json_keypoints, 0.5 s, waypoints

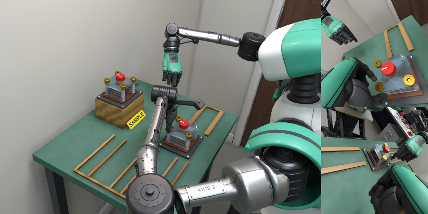R 534 -201 102, 1 1 -100, -61 79 0, 0, tips 21 44 80, 18 48 125, 6 44 74, -10 40 66, -23 39 60. L 439 16 84, 1 -3 -100, -31 95 -3, 17, tips 15 -24 124, 15 -70 125, 7 -43 74, -10 -40 66, -22 -40 59. Base. Camera 127 748 709, 36 -74 -57, -87 -48 8
{"right": {"points": [533.0, -201.5, 222.3, 540.1, -208.6, 102.3, 528.0, -192.7, 102.3], "thumb": [21.2, 43.9, 80.4], "index": [17.6, 47.7, 124.5], "middle": [5.7, 43.6, 74.0], "ring": [-10.0, 40.3, 66.0], "little": [-22.5, 38.5, 60.0]}, "left": {"points": [438.3, 20.3, 203.7, 433.5, 34.1, 83.2, 445.0, -1.3, 84.4], "thumb": [15.5, -24.2, 124.2], "index": [15.1, -69.7, 125.2], "middle": [6.7, -43.2, 73.5], "ring": [-9.9, -39.7, 65.7], "little": [-21.8, -39.8, 58.5]}, "base": [0.0, 0.0, 0.000]}

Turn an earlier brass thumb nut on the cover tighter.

{"right": {"points": [533.5, -201.2, 222.8, 539.8, -208.7, 102.8, 527.6, -192.8, 102.8], "thumb": [20.8, 43.7, 79.8], "index": [17.1, 48.3, 124.6], "middle": [5.7, 43.5, 73.9], "ring": [-9.8, 40.2, 66.9], "little": [-22.1, 38.8, 60.6]}, "left": {"points": [438.6, 3.1, 230.9, 438.4, 19.2, 110.6, 437.2, -18.4, 111.4], "thumb": [15.9, -24.3, 124.1], "index": [15.1, -69.6, 125.2], "middle": [6.6, -43.7, 72.7], "ring": [-9.9, -39.7, 65.9], "little": [-20.8, -38.7, 60.0]}, "base": [0.5, 0.1, 0.000]}
